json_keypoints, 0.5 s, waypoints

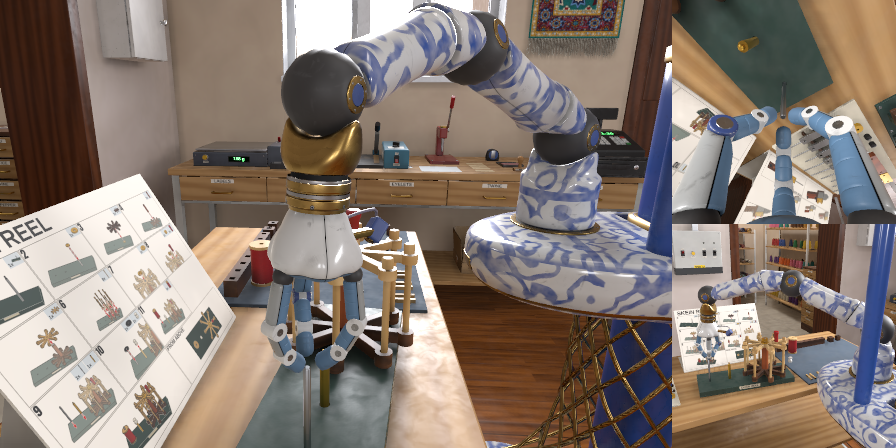R 476 493 150, 6 5 -100, -34 94 3, 15, tips 0 -17 147, 13 7 146, -13 7 146. Base. Camera 419 904 405, 7 -96 -28, -100 -7 0
{"arm": {"points": [468.9, 487.4, 269.3, 481.8, 476.6, 149.2, 469.7, 509.8, 150.1], "thumb": [0.0, -17.5, 146.9], "index": [12.7, 7.0, 146.3], "middle": [-13.4, 7.2, 146.5]}, "base": [0.0, 0.0, 0.000]}

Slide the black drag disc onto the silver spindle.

{"arm": {"points": [469.2, 487.7, 287.1, 482.7, 474.8, 166.9, 469.1, 511.9, 167.9], "thumb": [0.0, -18.8, 146.9], "index": [15.3, 8.8, 146.5], "middle": [-15.4, 8.4, 146.6]}, "base": [-0.1, -0.1, 0.000]}
